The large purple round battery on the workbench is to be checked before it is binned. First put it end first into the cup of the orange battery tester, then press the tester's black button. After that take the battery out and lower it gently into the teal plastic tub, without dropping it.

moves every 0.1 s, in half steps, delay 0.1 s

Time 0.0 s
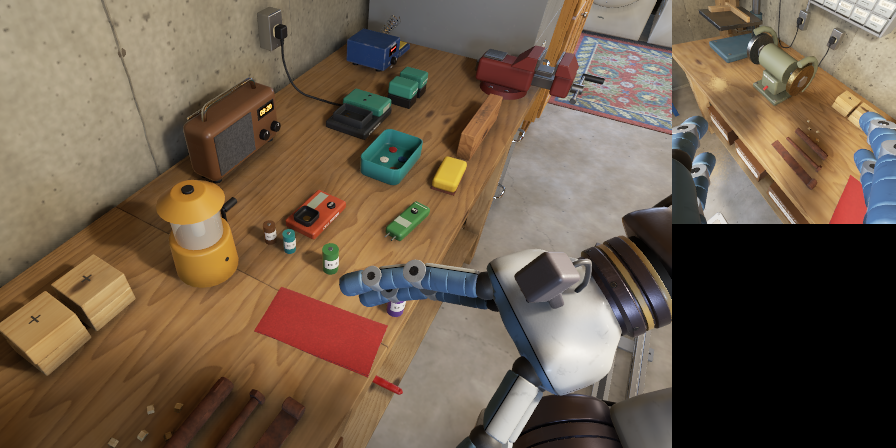C545 R511582287415552490475478594126t518426647i518574647m482574647r482426647e654581291

hold
R499506508501504498500t500504500i500496500m500496500r500504500
R499514521503508497500t500507500i500493500m500493500r500507500
R499528540506514496500t500510500i500490500m500490500r500510500
R498542556507520492500t500510500i500490500m500490500r500510500
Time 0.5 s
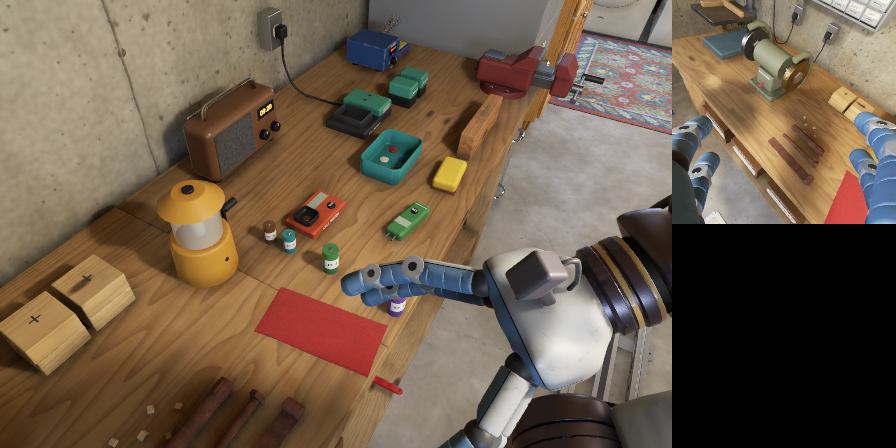C545 R511584290416553494478477595121t518432647i518568647m482568647r482432647e653581288

R496552568509524486500t500509500i500490500m500490500r500510500
R496554575510522484500t500507500i500489500m500489500r500511500
R496552575510520484500t500505500i500489500m500489500r500511500
R495554577508518482500t500505500i500489500m500489500r500511500
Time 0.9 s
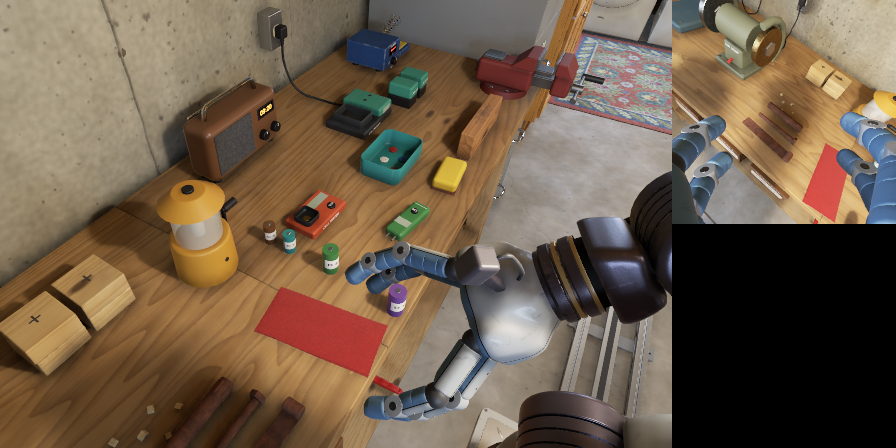C545 R511595304421561510491473596097t518443647i518555647m482555647r482445647e646579264

R496556581505514479500t500506500i500489500m500489500r500511500
R497558585503510478500t500507500i500489500m500489500r500511500
R497562590501506479500t500508500i500496500m500496500r500504500
R500564589496502480500t500509500i500496500m500496500r500504500
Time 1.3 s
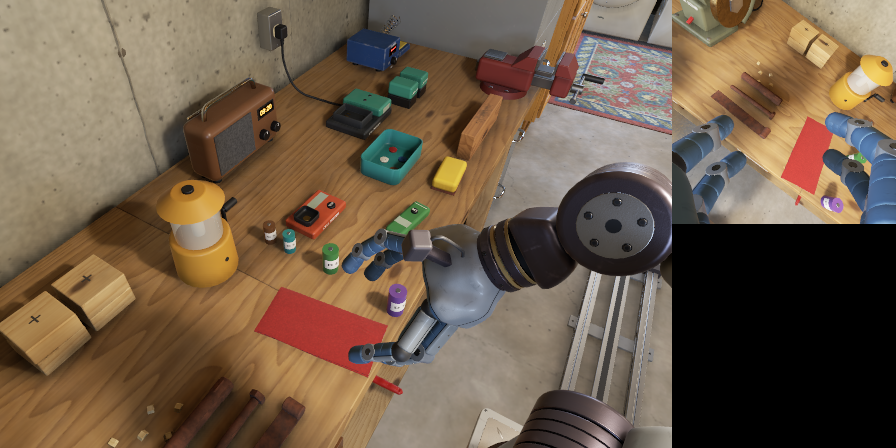C545 R510608322432571519495470595076t518450647i518542647m482542647r482458647e626569248

R502566589496500482500t500509500i500497500m500497500r500503500
R507566587494498485500t500501500i500492499m500492499r500508499
R514568585491496489500t500515498i500472494m500472494r500528494
R519570582489496494500t500502500i500500499m500500499r500500499
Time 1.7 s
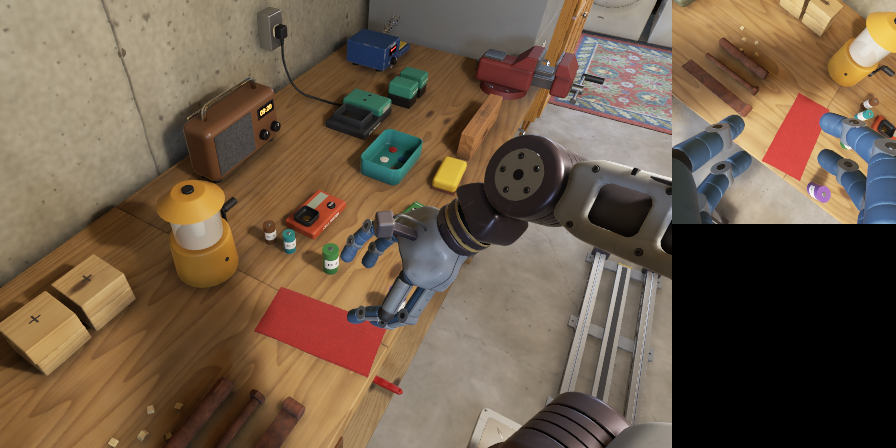C545 R511622340441580515491476597063t518458647i518537647m482537647r482463647e600556250

R524572580489496496500t500501500i500507501m500507501r500493501
R531572576488498498500
R536572573487500500500
R543574567486504504500i500502500m500502500r500498500
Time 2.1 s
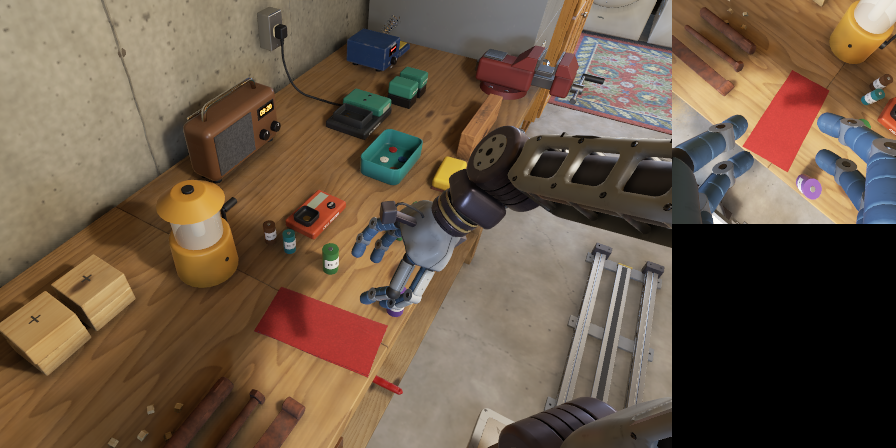C545 R517637357443582506488485598061t518461647i518538647m482538647r482462647e580546269

R547576562486506504500
R547570554488508504500
R545562547489510503500
R537546534489510501500
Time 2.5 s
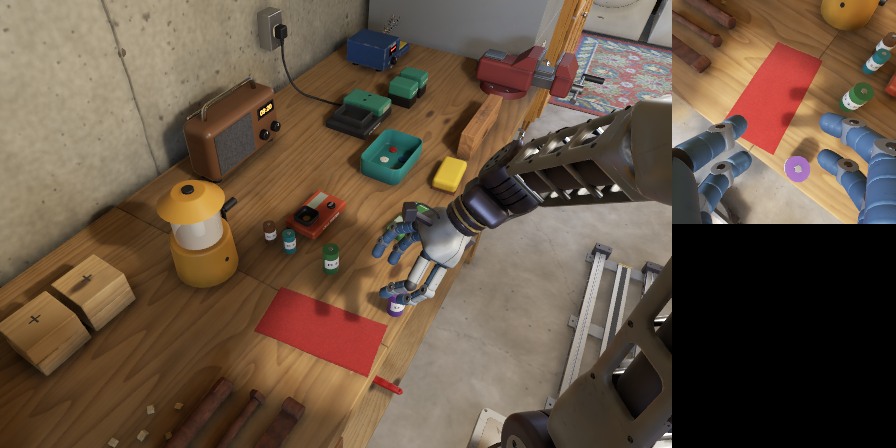C545 R527652369440580500493495600062t518461647i518539647m482539647r482461647e571542293

R525532521492508499500
R512514508
R503504503498502499500
R500500500
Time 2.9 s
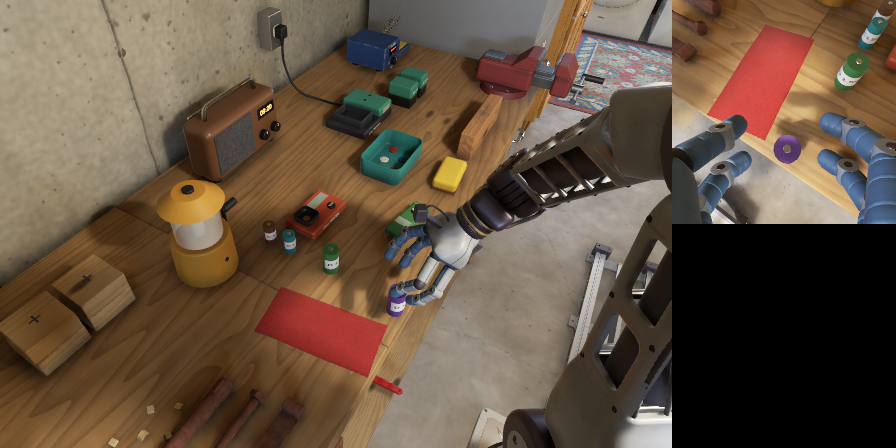C545 R531658373440580499497500600062t518461647i518539647m482539647r482461647e571543305

hold
R500502500t500502500i500498500m500498500r500502500
R497510501t500505500i500495500m500495500r500505500
R493522502
R489528503t500505500i500495500m500495500r500505500
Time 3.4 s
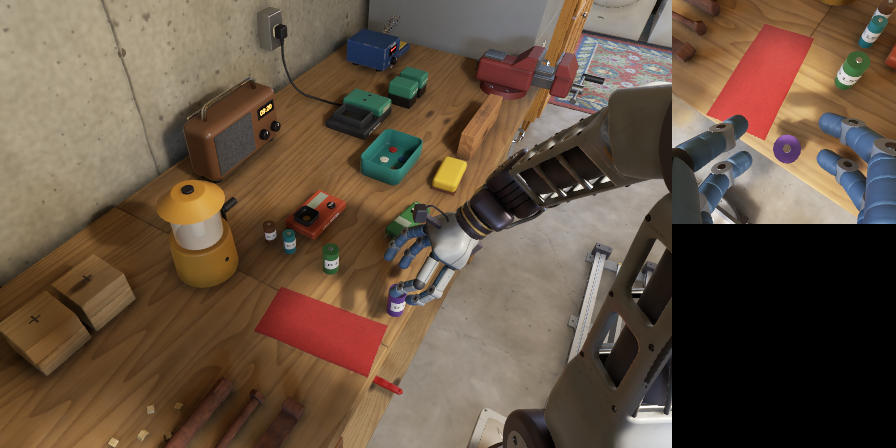C545 R531659373440580499498500600059t518463647i518537647m482537647r482463647e571543306

R489530503500498500500t500505500i500495500m500495500r500505500
R491528503t500503499i500496499m500496499r500504499
R491524501t500507498i500490498m500490498r500510498
R493520502t500503500i500498500m500498500r500502500
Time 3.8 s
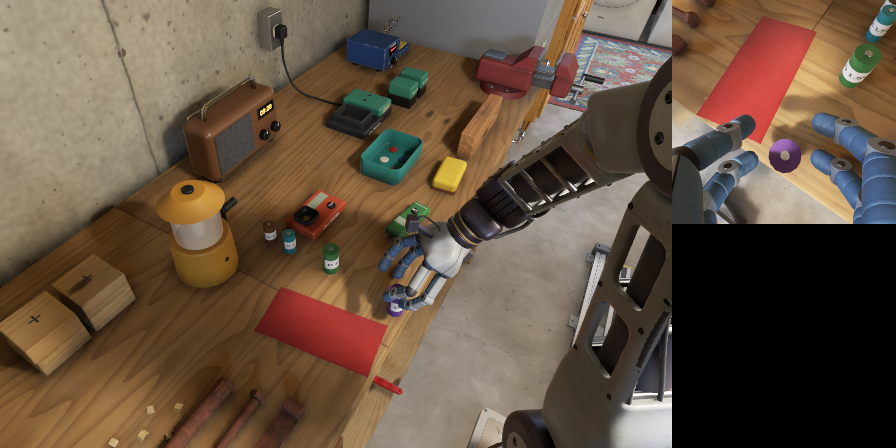C545 R529665374440580498497500600047t518469647i518532647m482532647r482468647e570544312

R493518502t500505501i500496501m500496501r500504501
Rt500506501i500495501m500495501r500505501
Rt500509500i500491500m500491500r500509500
Rt500505500i500493500m500493500r500507500
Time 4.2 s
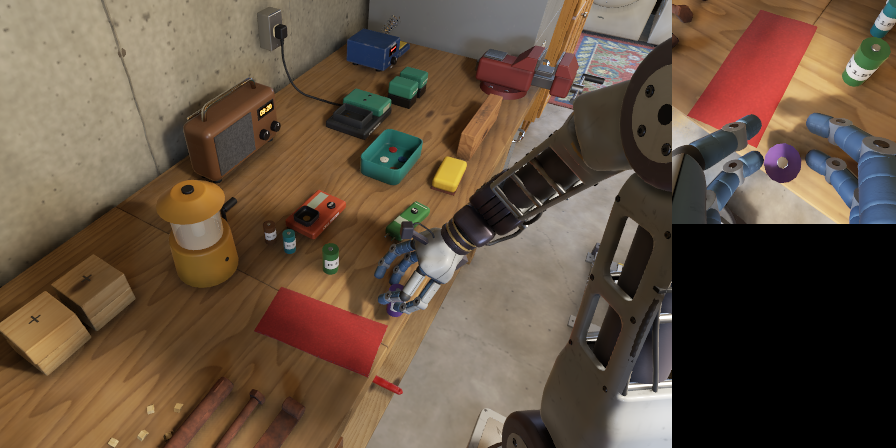C545 R528669374440580498497500600036t518475647i518526647m482526647r482474647e569545316

Rt500505500i500495500m500495500r500499500
Rt500501500i500498500m500499500r500502500
Rt500503499i500496499m500494498r500507498
Rt500506498i500491497m500489496r500513496
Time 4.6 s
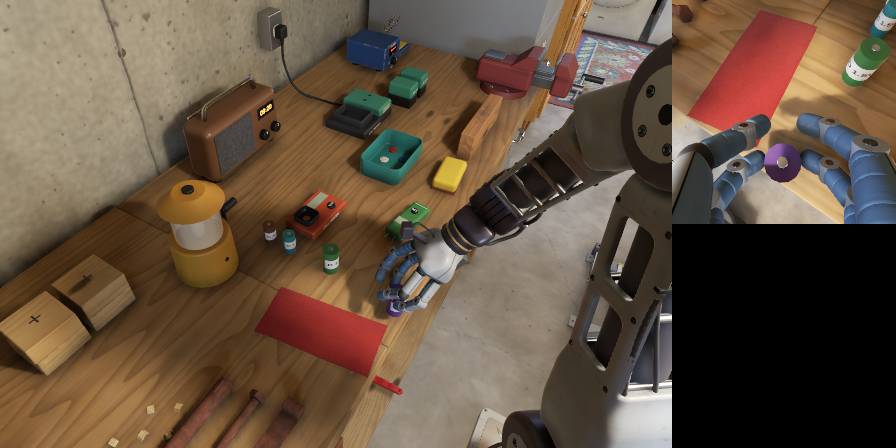C545 R528668374440580498497500600022t518481647i518519646m482522647r482476647e569545316

Rt500508497i500488496m500486495r500516495
Ri500491496
hold
R500498500i500499499
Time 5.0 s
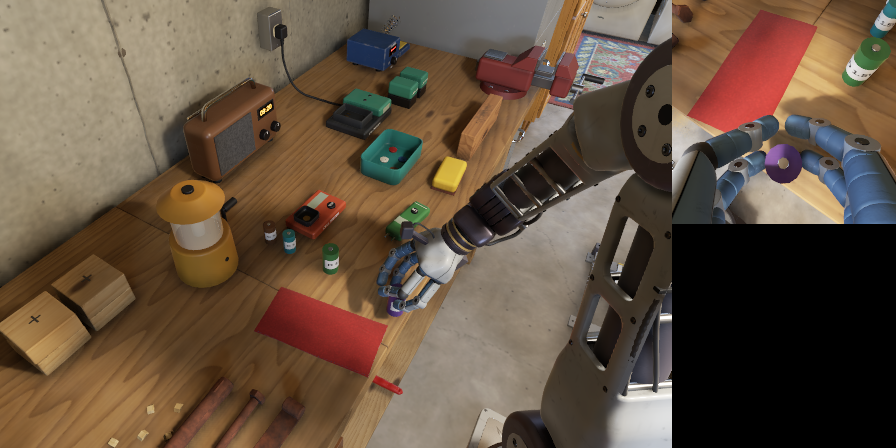C545 R528668374440580498497500600003t518489644i518508642m482521646r482478647e569545316

R497484503
R496466507
R490444518500502500500
R482430530500506500500
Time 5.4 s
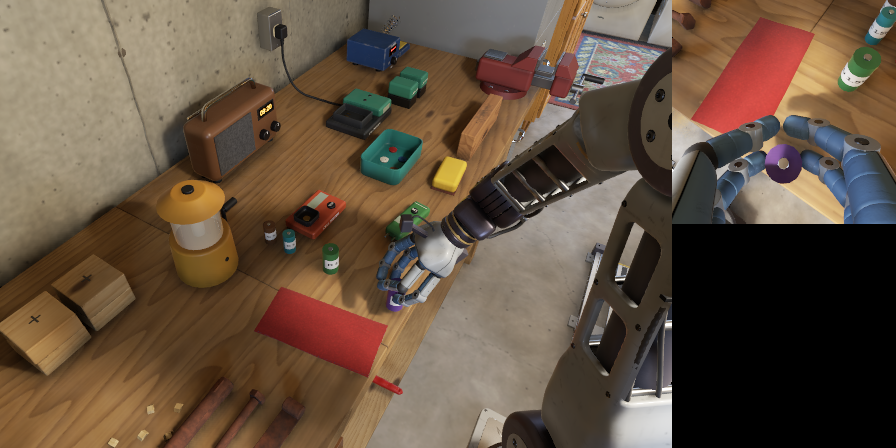C545 R527664375440580498497500600002t518490644i518508642m482521646r482478647e570544313

R472434552500514500500
R465450573500520500500
R457472589500524500500
R454490594500528500500
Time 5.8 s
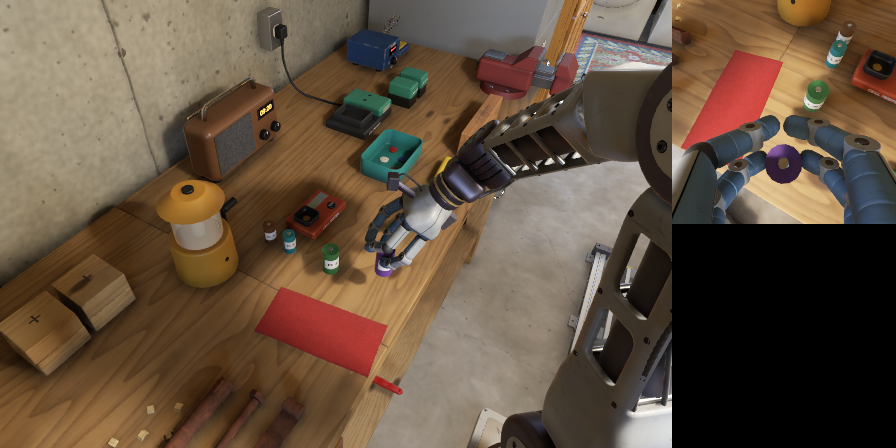C545 R521652387441580504508500600002t518490644i518508642m482521646r482478647e569544309

R447500594500530500500
R440500590502532501500
R431500585502532501500
R425500578502532501500
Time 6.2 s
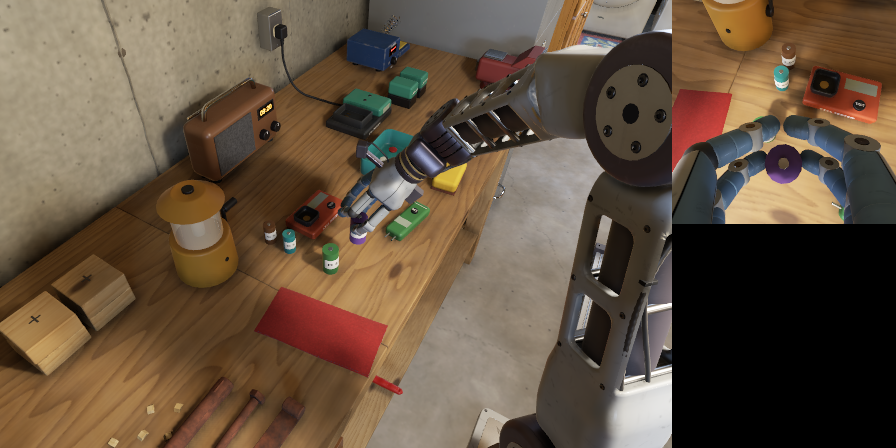C545 R509651407443580517529500596002t518490644i518508642m482521646r482478647e565546320

R420502574502528501500
R420502570502526501500
R427512566500522500500
R439520557500516500500
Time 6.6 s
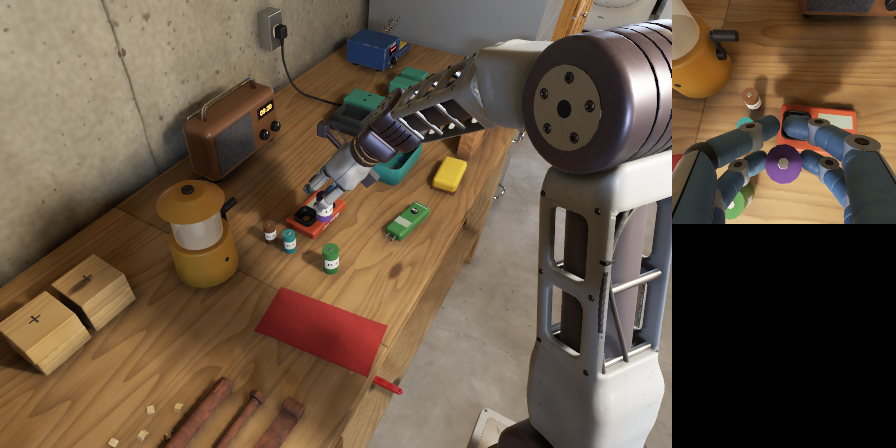C545 R493652423447580528547500588002t518490644i518508642m482521646r482478647e557550330

R459526541
R475522525
R490512511
hold
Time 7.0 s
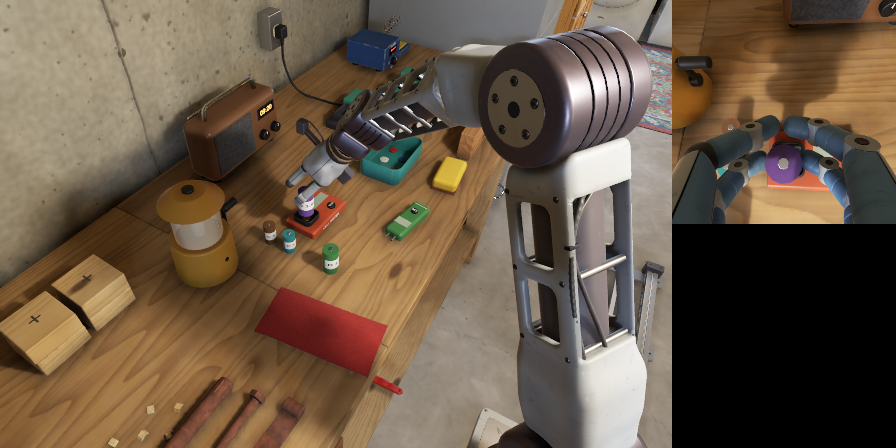C545 R485656431449580530552500586002t518490644i518508642m482521646r482478647e550555338

hold
R500500500
hold
R501504503
R503506505
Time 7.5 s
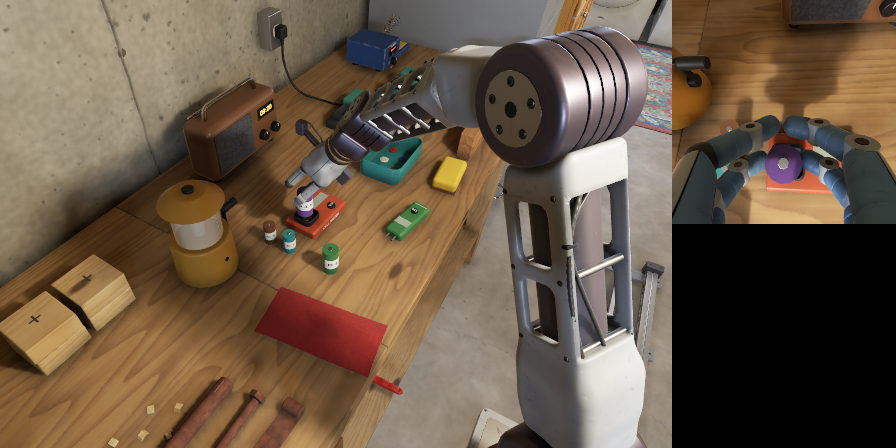C545 R485657431449580531552500586002t518490644i518508642m482521646r482478647e550555339

R503510503
R502510501
R500512500
R500512500
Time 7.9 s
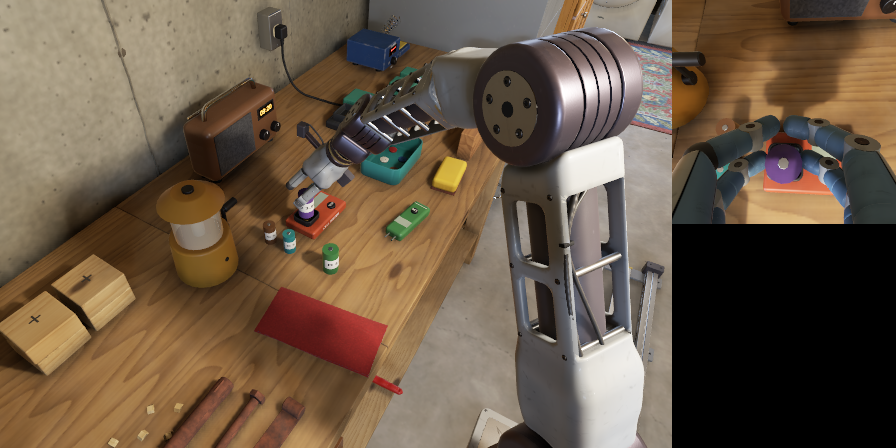C545 R485658431449580531552500586002t518490644i518508642m482521646r482478647e550556340

R500512500
R501512498
R501512498
R500510500
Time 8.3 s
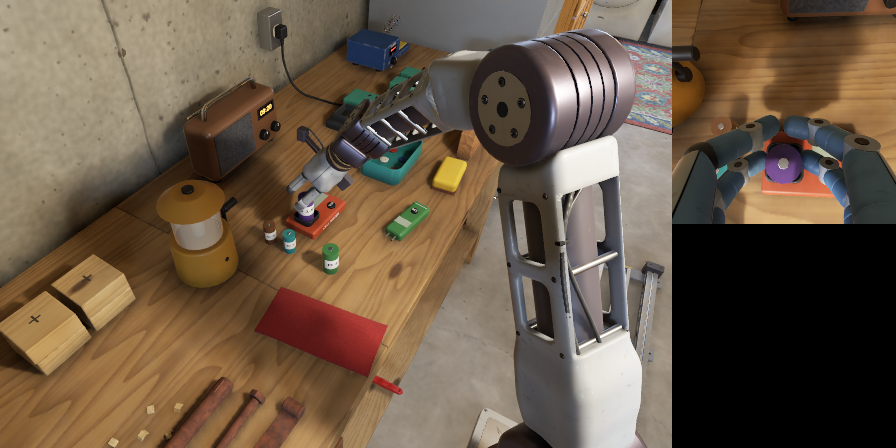C545 R485661431449580531552500586002t518490644i518508642m482521646r482478647e549557341

R500510500
R500500500
hold
hold
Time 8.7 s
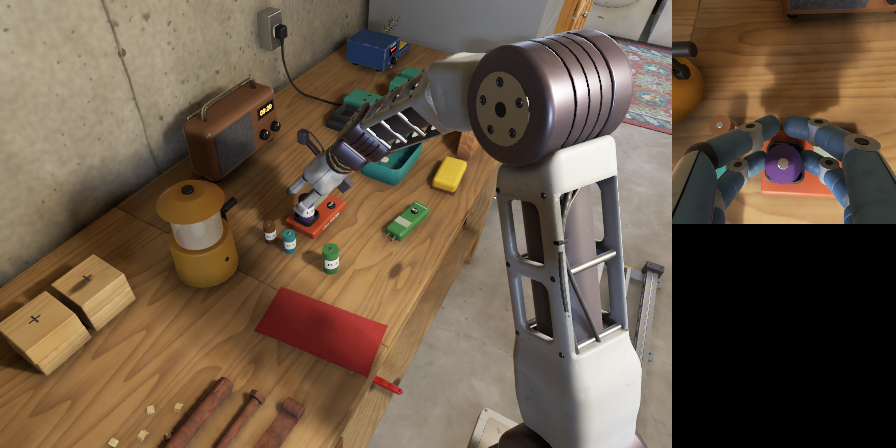C545 R485662431449580531552500586002t518490644i518508642m482521646r482478647e549557342

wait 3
Rt500499500i500501501m500487496
Rt500494501i500506502m500493497r500508497
Rt500486503i500516504m500503500r500499499
Rt500483503i500521504m500508500r500493500
Rt500486502m500509501r500492501
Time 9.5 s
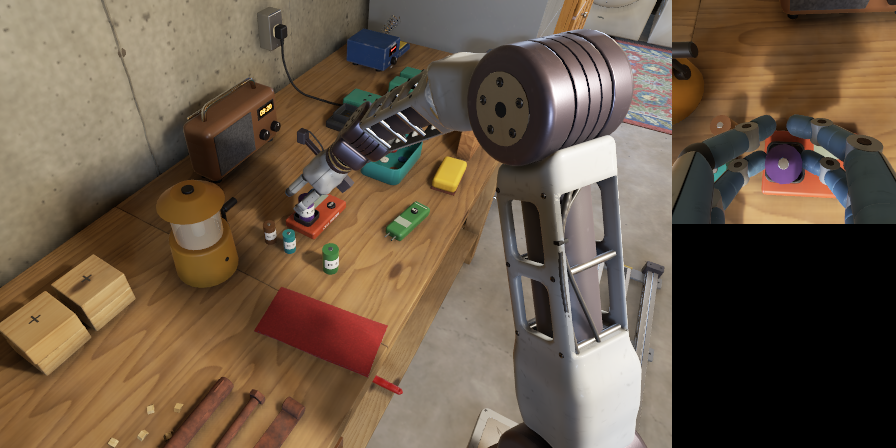C545 R485662431449580531552500586013t518484645i518513644m482522646r482477646e549557342

Rr500493500
Rm500503500r500497500
hold
hold
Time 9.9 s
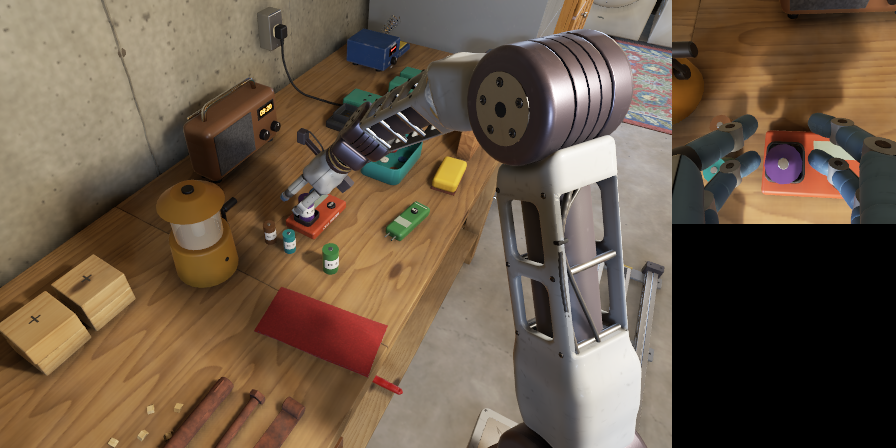C545 R485662431449580531552500586044t518470647i518530647m482530646r482470647e549557342

hold
R500488500
R500476500t500502500i500498500m500499500r500502500
R502458501502500501500t500505500i500495500m500495500r500505500
R505450504t500505500
R515448511501500503500t500505500i500495500m500495500r500505500
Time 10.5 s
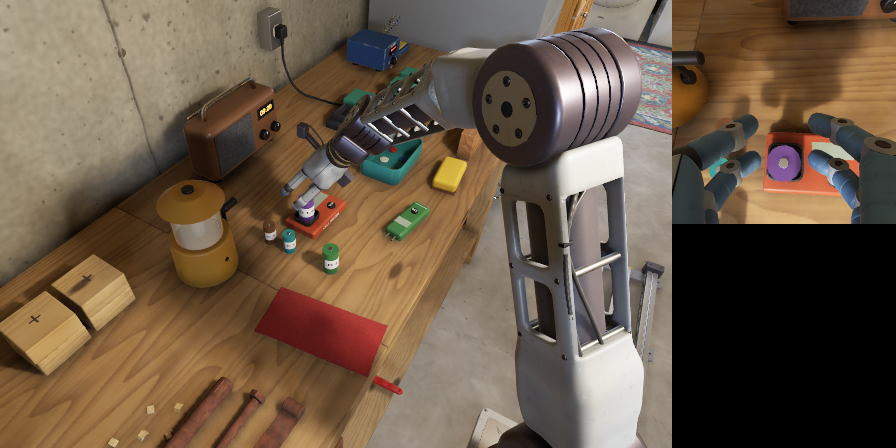C545 R485657431449580531552500586040t518472647i518528647m482529646r482471647e550555340

R527458522t500505500i500495500m500495500r500505500
R540474532501498503500t500505500i500495500m500496500r500505500
R547490541501498503500t500505500i500495500m500496500r500505500
R546512539501498503500t500505500i500495500m500496500r500505500
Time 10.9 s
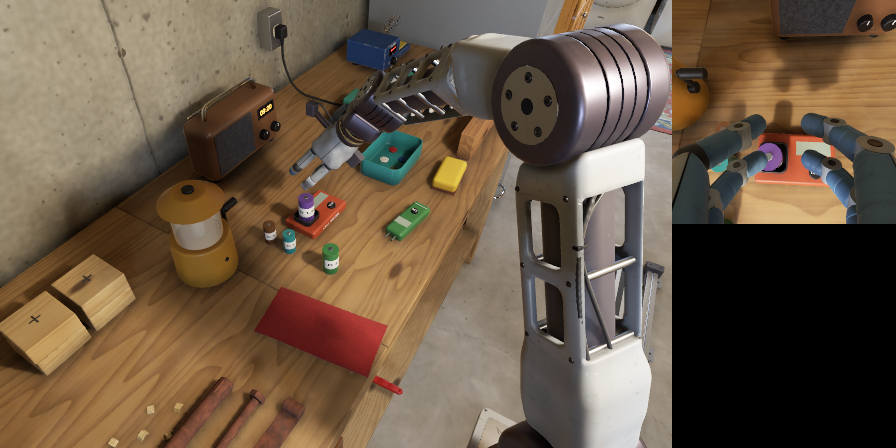C545 R490648435447579531551500586028t518478647i518522647m482523646r482477646e553554338

R538528532t500505500i500495500m500496500r500505500
R523550518501500503500t500505500i500495500m500496500r500505500
R513562511501500503500t500505500i500495500m500496500r500505500
R505566504t500505500i500495500m500496500r500505500
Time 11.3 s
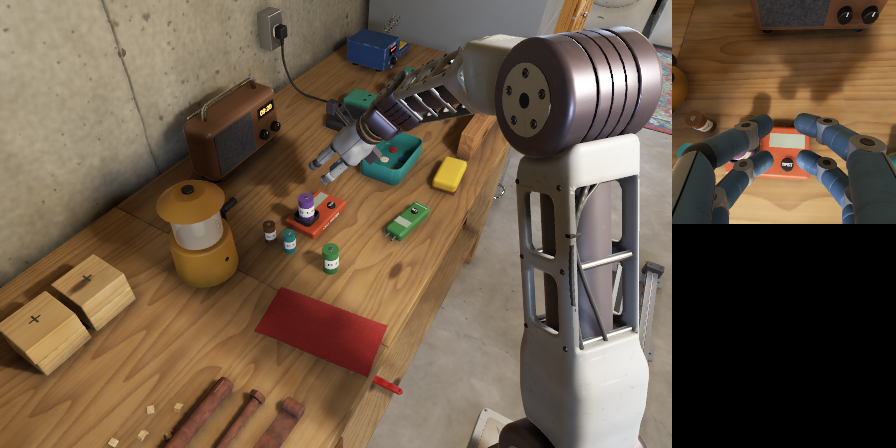C545 R498654442446578531550500586016t518484647i518516647m482518646r482483646e555557344

R502558501502500501500t500505500i500495500m500496500r500505500
R501544498t500505500i500495500m500496500r500505500
R500528500502500501500t500505500i500495500m500496500r500505500
R500514500t500505500i500495500m500495500r500505500
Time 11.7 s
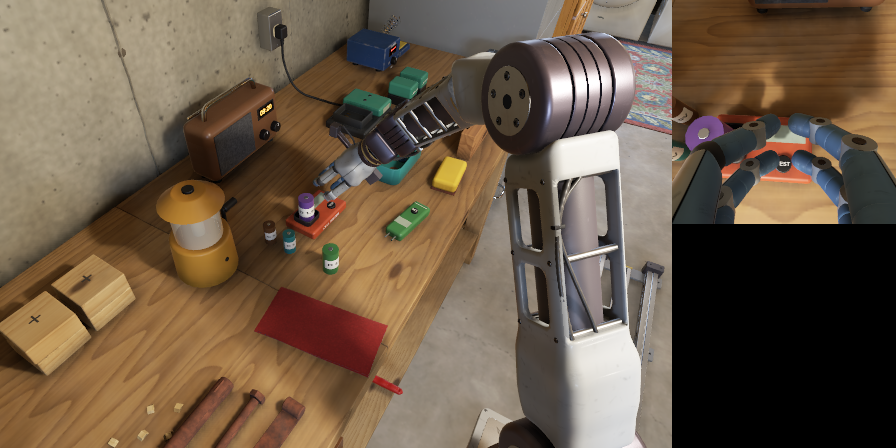C545 R499666442445577532550500587004t518491647i518511647m482514646r482488647e554560350

Rt500504500i500495500m500495500r500505500
Rm500495500r500505500
Rm500495500
R500500500m500497500r500501500
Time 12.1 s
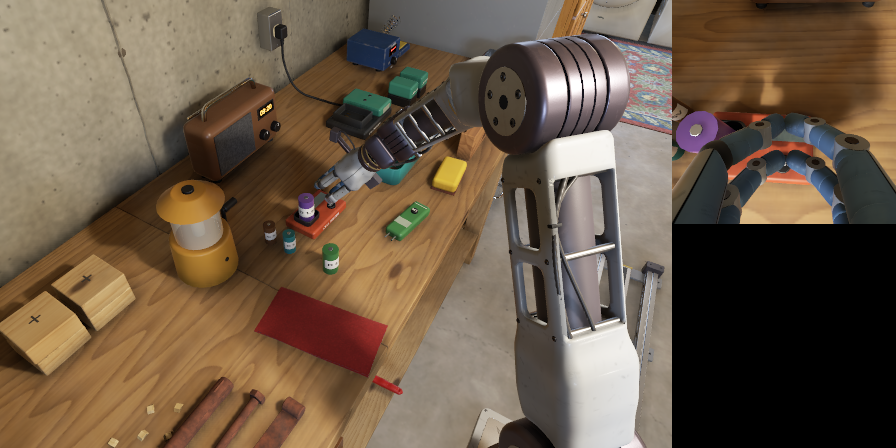C545 R499668442445577532550500587000t518494647i518508648m482509647r482494647e554561351

R500502500t500505498i500492497m500495498r500506498
R500506500
R500510500i500493497m500496498r500505498
R500512500
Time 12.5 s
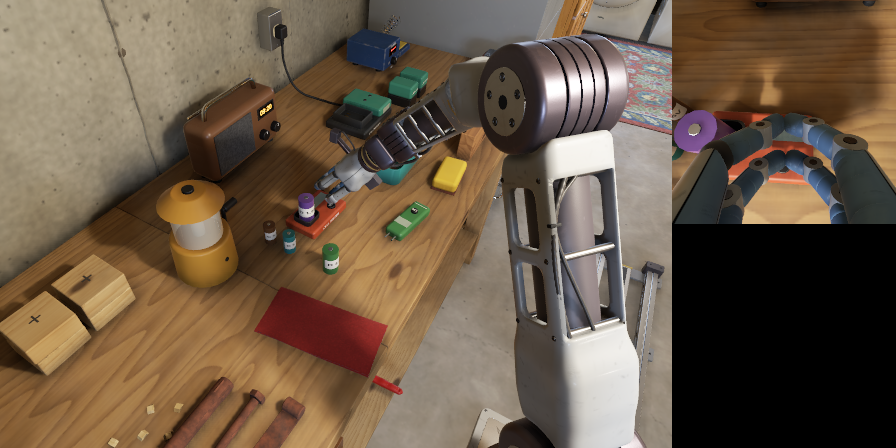C545 R499668442445577532550500587000t518494647i518507648m482508647r482495647e554561351

R500512500
R500512500t500504498r500504498
R500512500i500494497
R500512500
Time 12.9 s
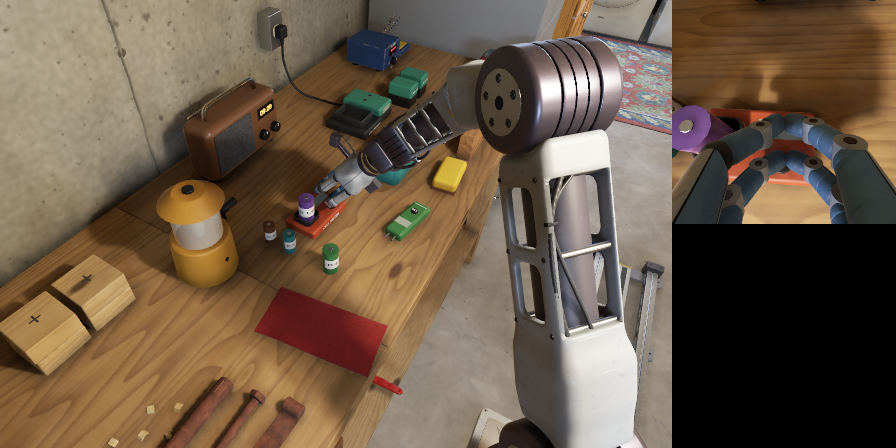C545 R499671442445577532550500587000t518494647i518507647m482508647r482495647e554562352

R500512500m500496498r500505498
R500512500t500504498
R500500500r500505498
hold
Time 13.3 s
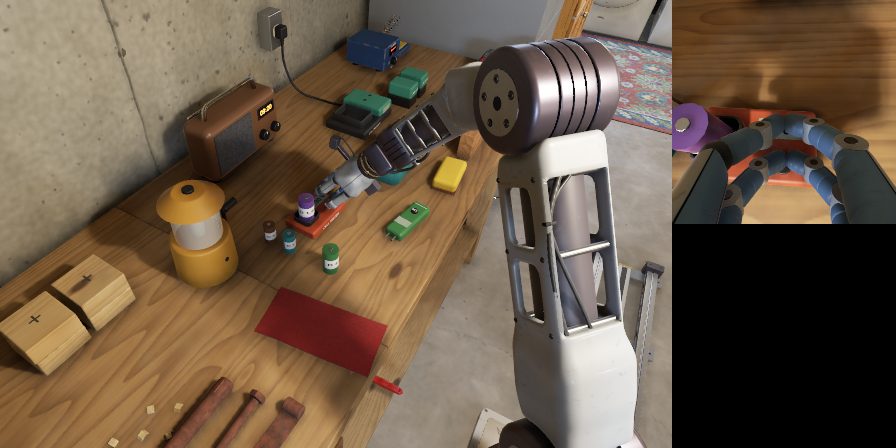C545 R499672442445577532550500587000t518495647i518507647m482508647r482495646e553562353

Rr500504498
Rt500503498
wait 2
R500490500t500501499i500497498m500498499r500502499
R500476500t500490500i500508500m500508500r500491500
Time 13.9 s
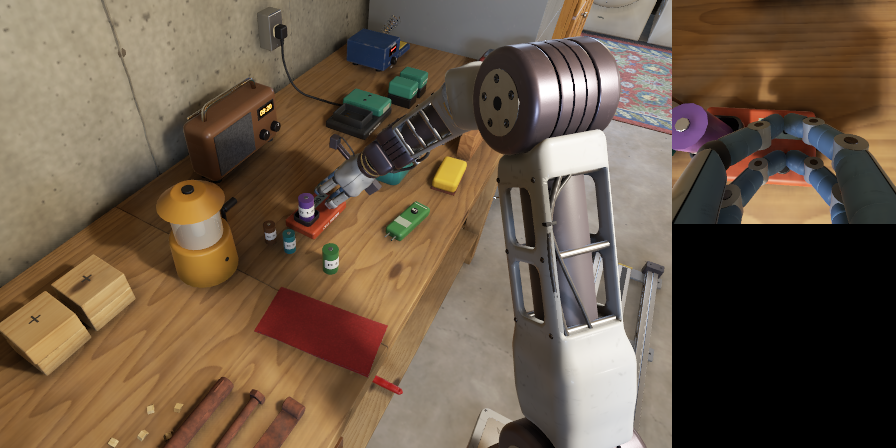C545 R499671442445577532550500587000t518494647i518506647m482508646r482495646e553562353

R500458500t500478500i500522500m500520500r500478500
R497448497499502502500t500475500i500526500m500524500r500474500
R487442489m500518500
R475444479501502503500r500489500
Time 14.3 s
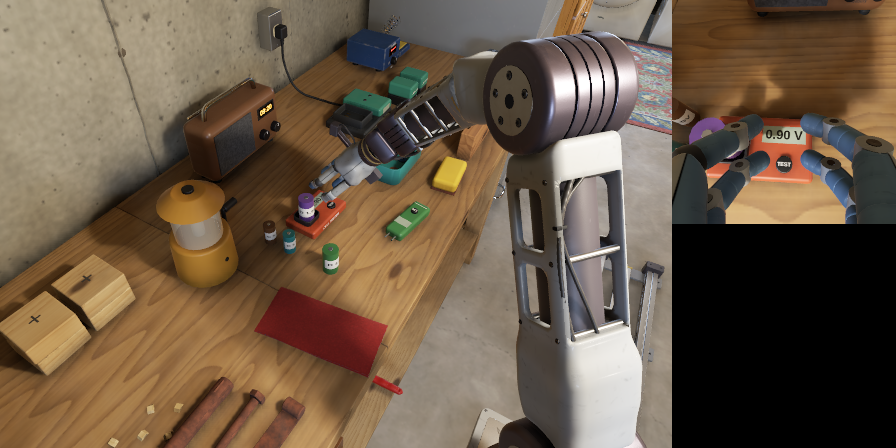C545 R498662442444577533551500586039t518472647i518526647m482526647r482475646e555560349

R462452468t500498500i500504500
R456464462i500501500r500499500
R455478464499502502500t500501500
R462488468
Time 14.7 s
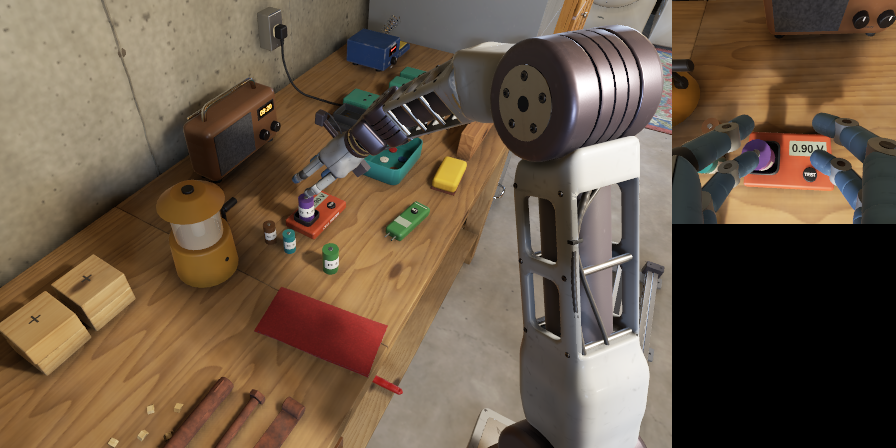C545 R490653435444576534551500586049t518467647i518533647m482532646r482468646e554555340

R473502478t500501500i500499500
R487508487
R495508496
hold
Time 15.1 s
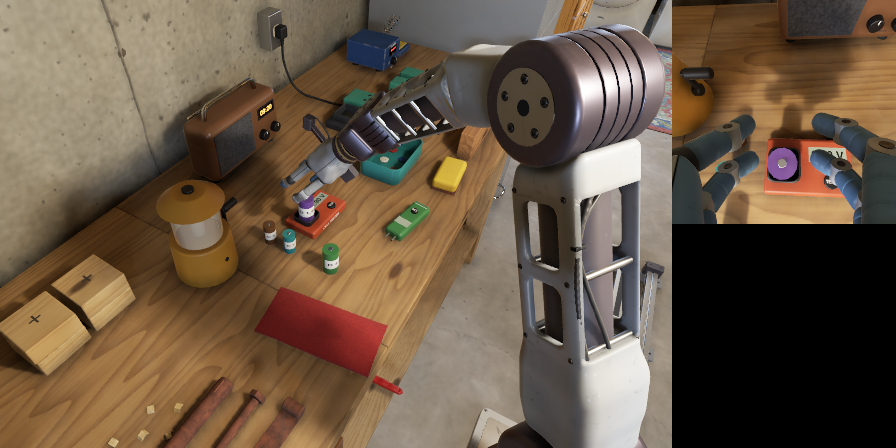C545 R486654431444575534552500585048t518468647i518532647m482532646r482468646e552554337

R500502500
hold
hold
R500512500
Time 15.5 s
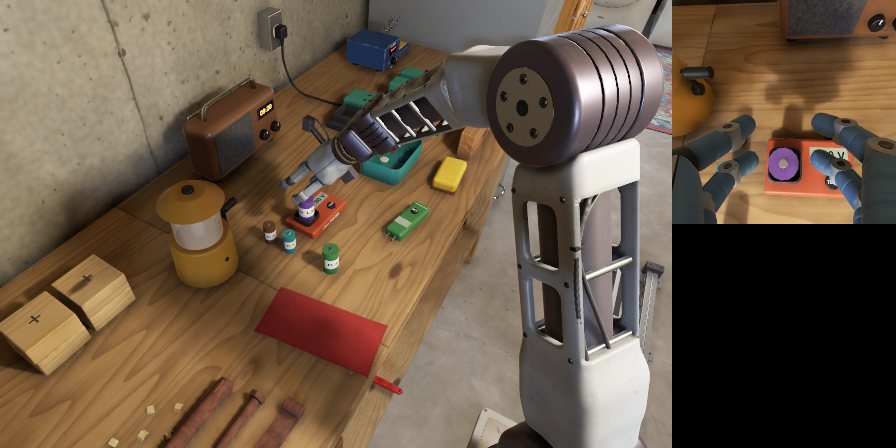C545 R486654431444575534552500585048t518468647i518532647m482532646r482468646e552554338

R500522500
R500528500
R500526500t500502500i500498500m500498500r500501500
R500524500t500505500i500495500m500495500r500505500
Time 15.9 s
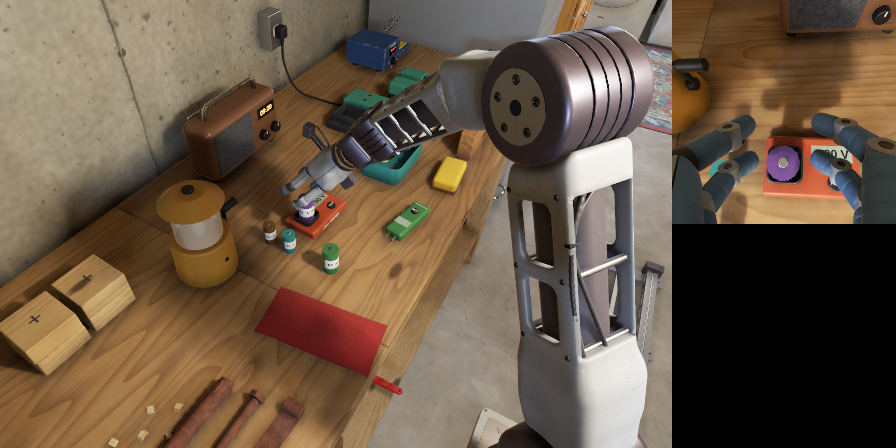C545 R486658431444575534552501585048t518468647i518532647m482532646r482468646e551555339

R502520501t500508500i500491500m500492500r500508500
R502512501t500510500i500489500m500489500r500511500
R500506500t500511500i500489500m500488500r500511500
Rt500502499i500497499m500497499r500503499
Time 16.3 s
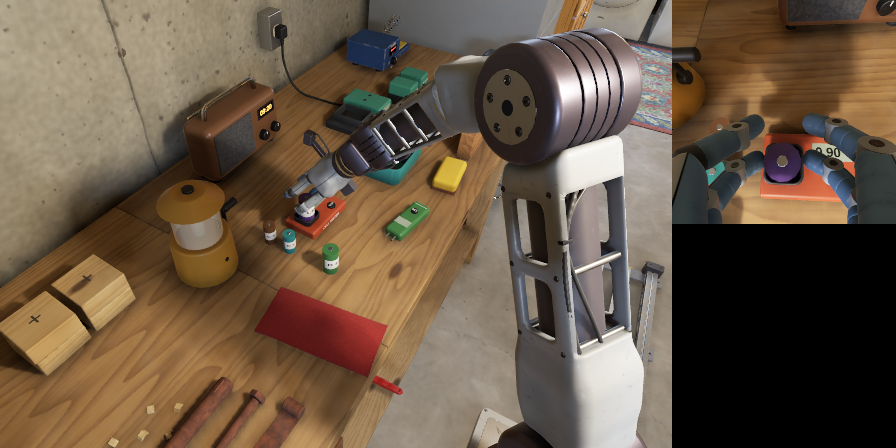C545 R486662431444575534552500585029t518478647i518523647m482523647r482476647e550556341

Rt500502498i500495497m500494497r500506497
Rt500503497i500493496m500490495r500510496
Ri500493497
Rt500506499i500492498m500487497r500513497
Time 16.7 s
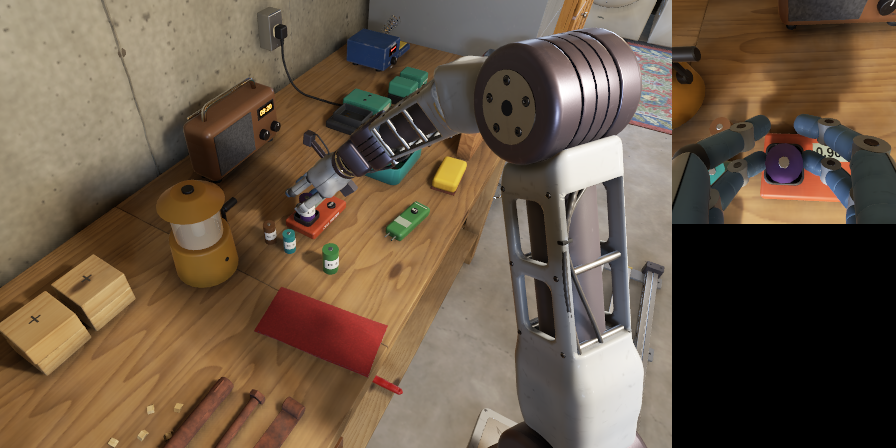C545 R486662431444575534552500585017t518483644i518515644m482522645r482478646e550556341

Ri500495499
hold
Ri500499500m500487496
hold
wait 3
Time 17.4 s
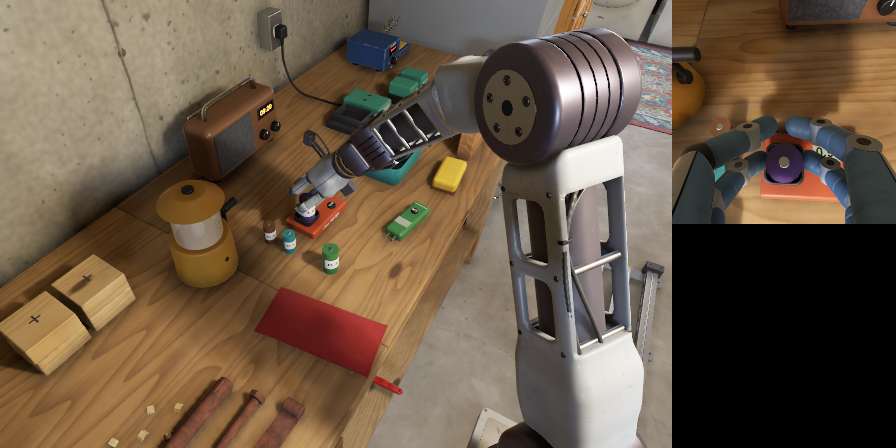C545 R486662431444575534552500585006t518487644i518509642m482522646r482478646e550556341

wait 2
R500498500
R500484500
R502468501
R508448507
R515440518500502500500
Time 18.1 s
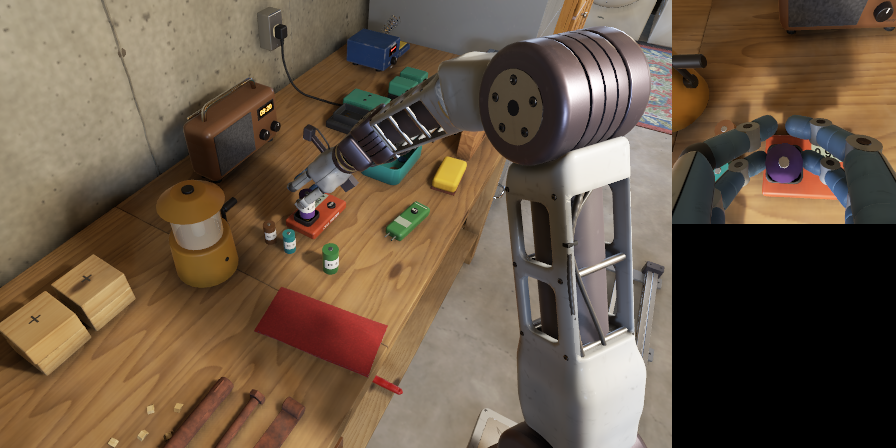C545 R486658431444575534552501585006t518487644i518509642m482522646r482478646e551555340

R532450536500506500500
R547472554500508500500
R562488567500512500500
R568496574500516500500
